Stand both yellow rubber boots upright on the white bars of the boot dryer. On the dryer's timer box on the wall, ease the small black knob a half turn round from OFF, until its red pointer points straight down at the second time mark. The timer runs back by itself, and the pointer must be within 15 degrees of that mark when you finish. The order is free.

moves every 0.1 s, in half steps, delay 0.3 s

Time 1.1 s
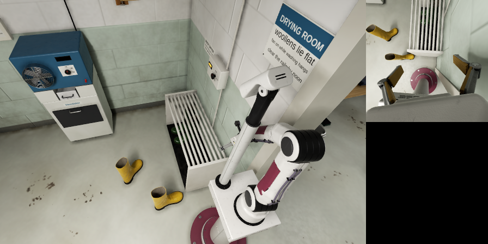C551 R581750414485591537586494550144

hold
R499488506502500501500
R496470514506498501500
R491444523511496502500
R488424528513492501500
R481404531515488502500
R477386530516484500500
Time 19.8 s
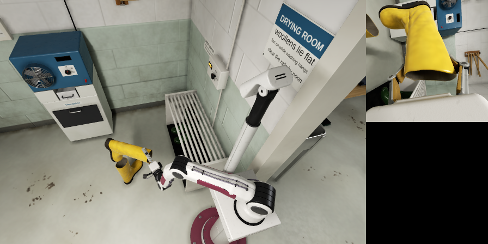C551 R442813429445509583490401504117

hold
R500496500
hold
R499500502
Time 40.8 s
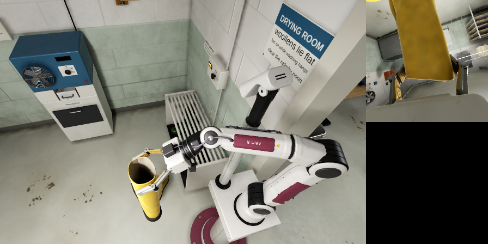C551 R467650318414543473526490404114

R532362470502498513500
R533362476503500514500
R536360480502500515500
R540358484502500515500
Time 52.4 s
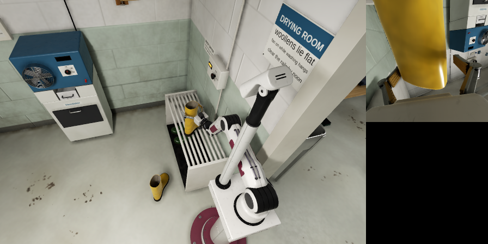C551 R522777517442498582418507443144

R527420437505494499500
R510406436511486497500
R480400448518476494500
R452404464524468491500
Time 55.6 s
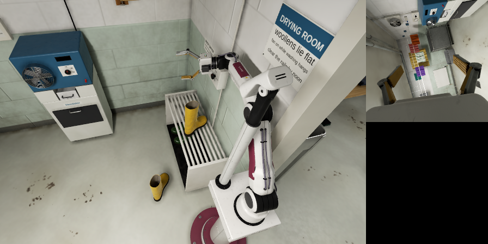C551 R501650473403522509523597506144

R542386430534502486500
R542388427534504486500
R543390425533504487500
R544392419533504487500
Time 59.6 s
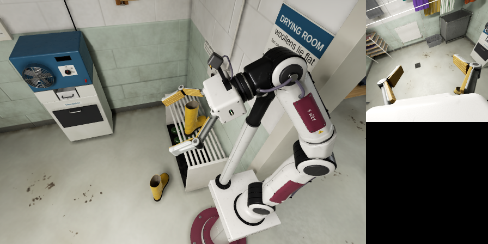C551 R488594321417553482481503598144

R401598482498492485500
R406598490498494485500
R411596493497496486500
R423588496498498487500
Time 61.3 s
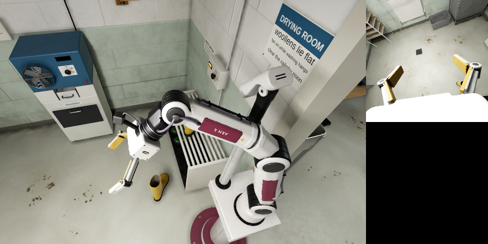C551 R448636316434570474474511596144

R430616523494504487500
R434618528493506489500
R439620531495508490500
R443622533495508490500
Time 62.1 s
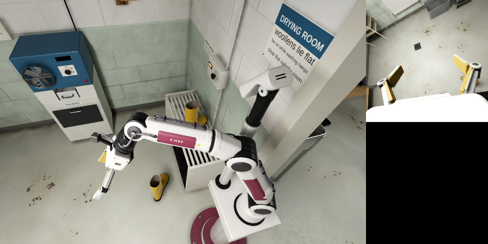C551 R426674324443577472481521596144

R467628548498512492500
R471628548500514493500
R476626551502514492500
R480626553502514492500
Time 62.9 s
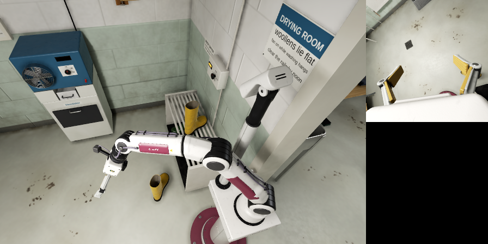C551 R414718340448583479497523597144

R502626559507516497500
R503626560507516497500
R505626561508518495500
R508626563507518497500
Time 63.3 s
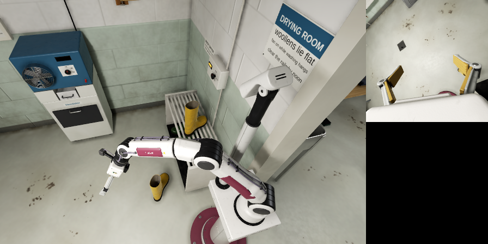C551 R413740350449585485506521598144

R512624561508518498500
R517624561508518498500
R518622560507518500500
R521624562507520500500
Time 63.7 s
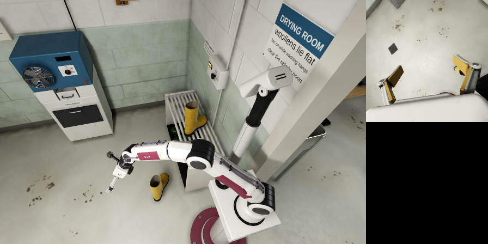C551 R413762361450586493517517597144

R524622561509520501500
R528624559509520501500
R530622558508520502500
R533622557508520502500
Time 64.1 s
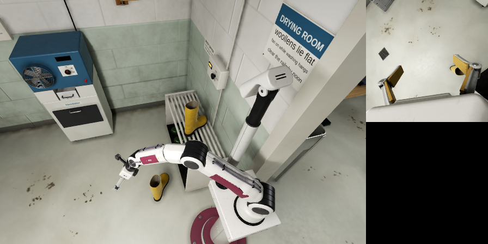C551 R416783371451587503527513595144

R539622556508520502500
R542620554508522502500
R545616553508522502500
R547612550507520504500
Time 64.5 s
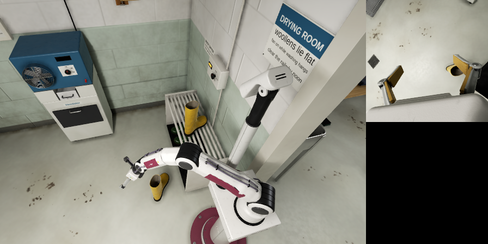C551 R422804381451586512538509592144

R553612548507520504500
R556614546507520504500
R561616546507522504500
R564616545508522502500
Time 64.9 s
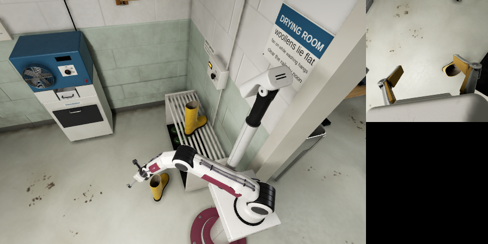C551 R429824390452585522549506587144

R566616542510520503500
R568614541510520503500
R571614538509520505500
R570610535509518505500
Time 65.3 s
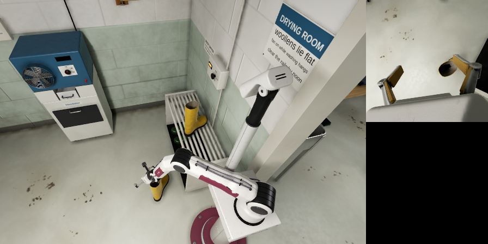C551 R439844398453583531560504580144

R563606531510516503500
R555596529508514502500
R540580522506512501500
R525562517
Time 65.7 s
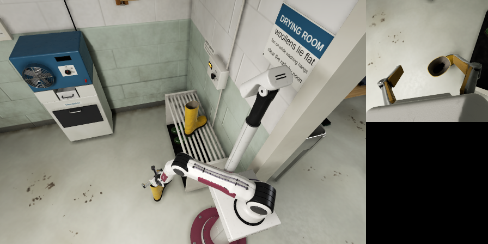C551 R451864405455580540568502573144

R510542511502504501500
R505526508
hold
hold
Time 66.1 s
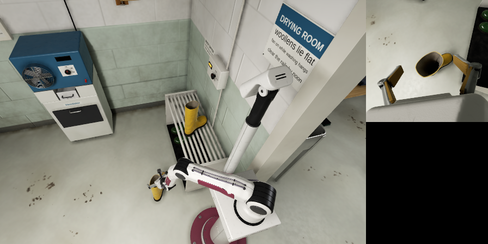C551 R458877409457578545573500569144

R500502500
hold
hold
hold
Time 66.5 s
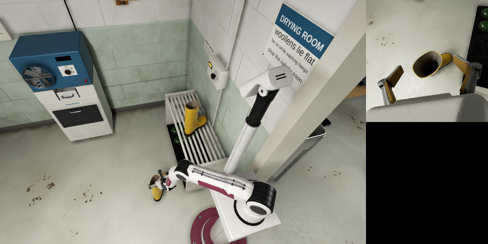C551 R458880409457578546573500568144

R493522503500498500500
R489546507498496499500
R485570514
R481578519498496499500
R481576519
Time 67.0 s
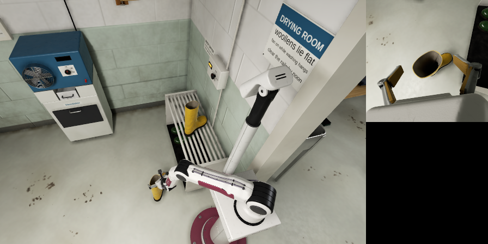C551 R457882410457578545573500569144

R483564516
R488548512
R490534508
hold
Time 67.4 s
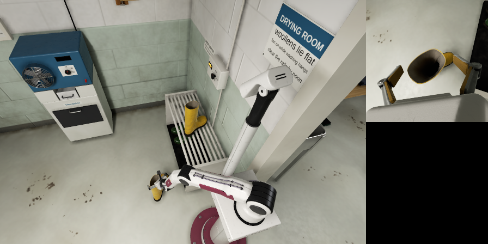C551 R454895413457579544571500570144

R496508502
hold
R500500500500500500460
R500500500500500500460
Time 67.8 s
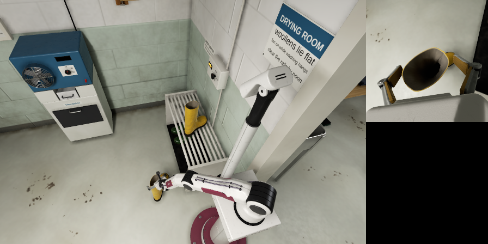C551 R453900414457579544571500570144

R500500500500500500460
hold
R500500500500500500460
R500500500500500500460
R502502501500500500490
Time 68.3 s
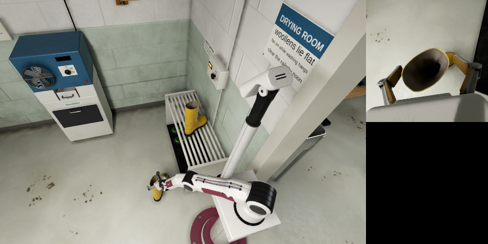C551 R453900414456579544571500570133

R502502501500500500490
R502502501500500500490
R501502503500500500490
R501502503500500500490
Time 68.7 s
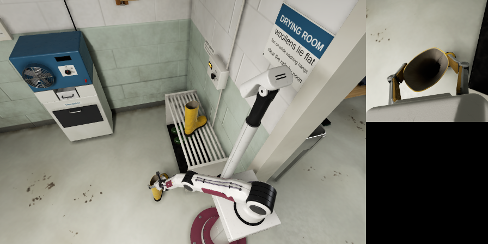C551 R453900414456579544571500570115

R501502503500500500490
R501502503500500500490
hold
hold
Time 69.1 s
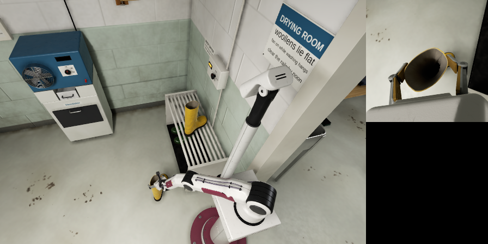C551 R453900414456579543571500570112

R502496501
R503488499500502500500
R503480495500506500500
R503472488501510498500
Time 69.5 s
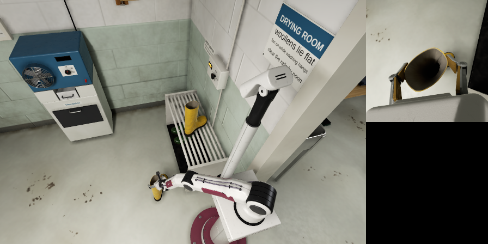C551 R453900414456579543571500570111

R504468481503512499500
R508472475503514499500
R511474470503518499490
R513476463501520498500
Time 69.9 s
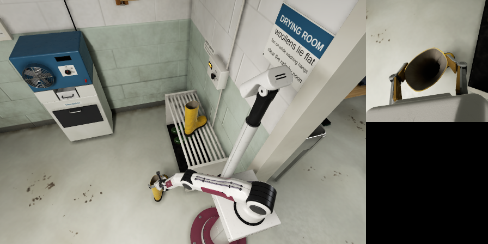C551 R453897412458579544574501568110

R515480460501522498500
R517486456501524498500
R516490454503526499500
R517492452503526499500
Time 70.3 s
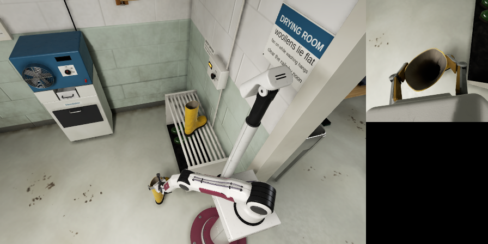C551 R455894407463579549580501559110

R518494450501524498500
R515496453500522500500
R514496457500520500500
R513498459501518498500
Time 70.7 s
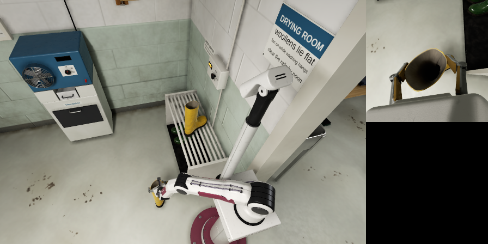C551 R458892399472579555589500546110

R513498463501516498500
R512498465503516499500
R510498468502514501500
R509498473501512498500
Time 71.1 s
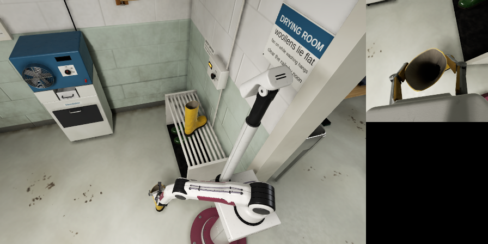C551 R461892392478579557594501535109

R507498481
hold
hold
hold
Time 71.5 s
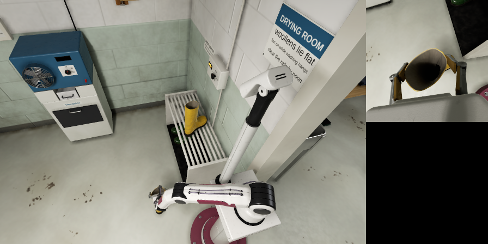C551 R462893387483579559596501527109

R503496499502500497500
hold
hold
R501500498
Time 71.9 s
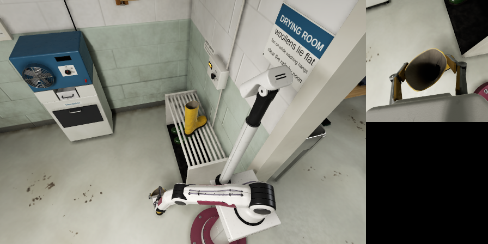C551 R463893386483579559596501526109

R503504499
R503508499
R501510498
R498510487
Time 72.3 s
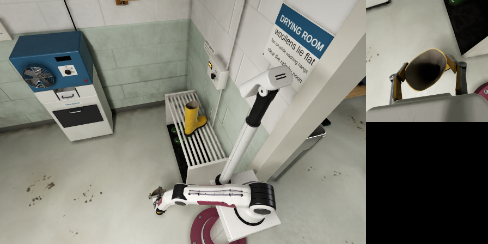C551 R463893386484579559596500526109

R499510474
R500512458
R500514449
R500514449
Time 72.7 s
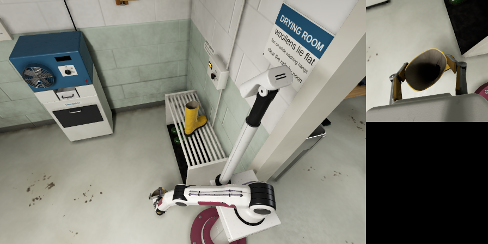C551 R463896385484579559596500526109

R501516456498500499534
R500512472
R498506487
hold
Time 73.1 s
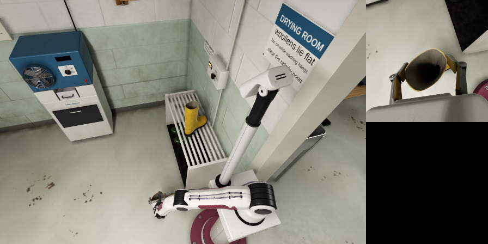C551 R463899377484578560596500526110

hold
hold
hold
hold
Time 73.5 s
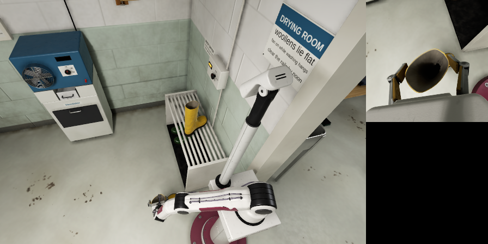C551 R462899375484579560597500526139

R500502500502492501500
R498502499502484501500
R499506502503474502500
R497508501503468502500
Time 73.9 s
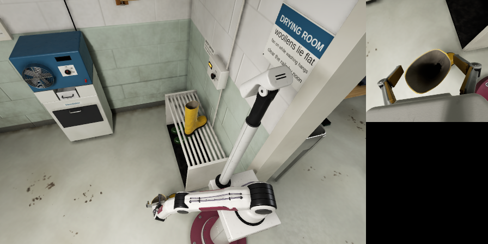C551 R463900375484579559596500526144

R499512502505462503500
R497514501505458503500
R498518499505456503500
R497518498503460502500
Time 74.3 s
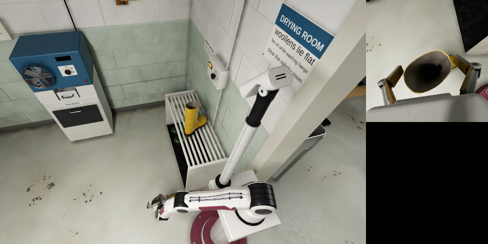C551 R462901375474578557591500541144

R498518496503464502500
R499518497503470502500
R499520497503476502500
R498520499501484503500
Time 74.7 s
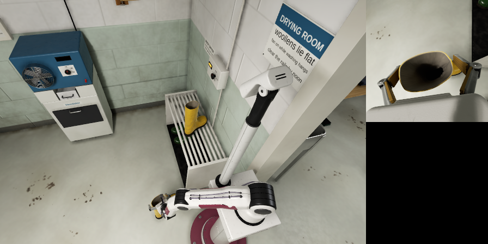C551 R462903375459575552579500562144

R498514499
hold
hold
R499500502500500500460
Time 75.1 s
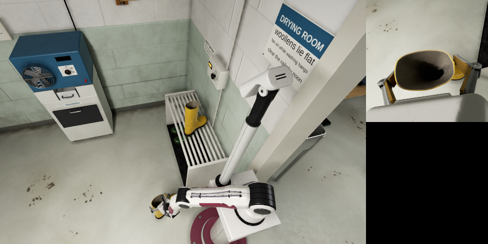C551 R462907375452574547570500572144

R499500502500500500460
R500500500500500500460
R500500500
hold
R500500500500500500460
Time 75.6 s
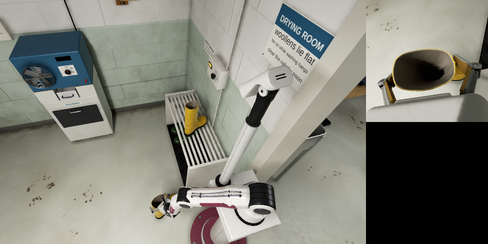C551 R462907375451574546569500572144

R500500500500500500490
R500500500500500500490
R499502502500500500490
R499502502500498500490
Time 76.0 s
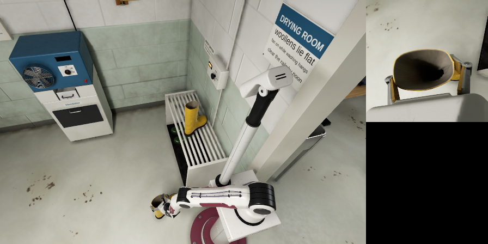C551 R462907375452574546569500572122

R500502500500498500490
R502502501500498500490
R499502502500500500490
hold
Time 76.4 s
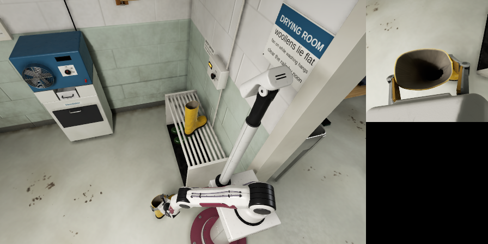C551 R462907375452574546569500572118

hold
R502504501
hold
hold
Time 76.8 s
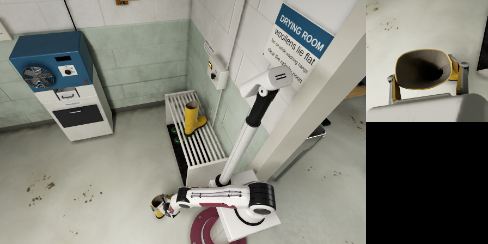C551 R461907375452575546569500572116

R499486502
R499468502
R493442503
R493420503503500499500
R492400498503500499500
R487386494502500501490
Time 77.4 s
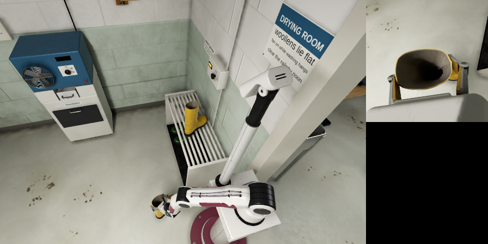C551 R461904375451574545569501572116

R480374490501498503500
R475366487501496503500
R471362482501494503500
R470360480501494503500
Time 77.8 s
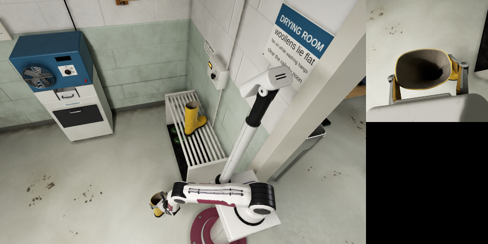C551 R460888374450574545569502573115

R468362476502494504500
R467362473501492505500
R467360473500492504500
R469360474500490504500
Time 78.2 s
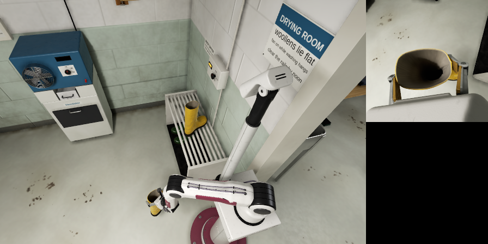C551 R455865371447573543566504575115

R471360475501490503500
R472362474502490504500
R473360475502488504500
R475360476501488503500
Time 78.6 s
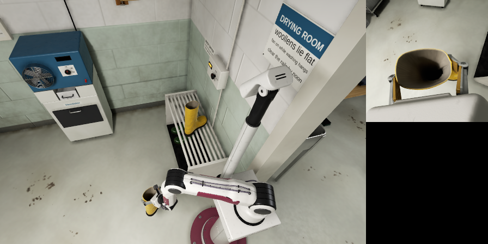C551 R450842367443572540562506578115

R478360478502486501500
R481360477502486501500
R484360476503486502500
R486360477503486502500
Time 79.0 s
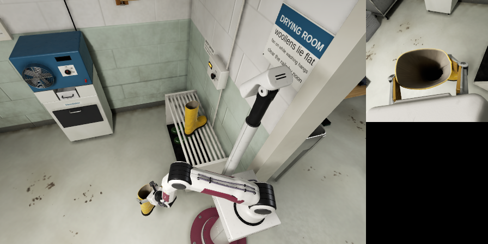C551 R446819363439571536556507582114

R488360477504484500500
R491358476503484502500
R494360475502484504500
R497360475502482504500
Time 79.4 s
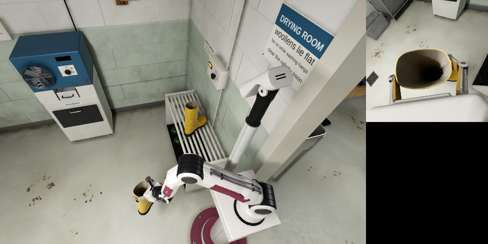C551 R443795358436570531549506587115

R497360475502482504500
R498360473505480503500
R499360471505480503500
R498360468504478505500
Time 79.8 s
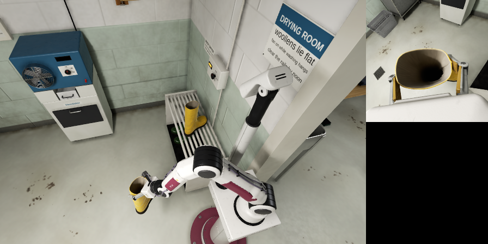C551 R442771354433570525540506591114

R500360469504480505500
R500360469504480505500
R502360469504478505500
R503360464501478505500
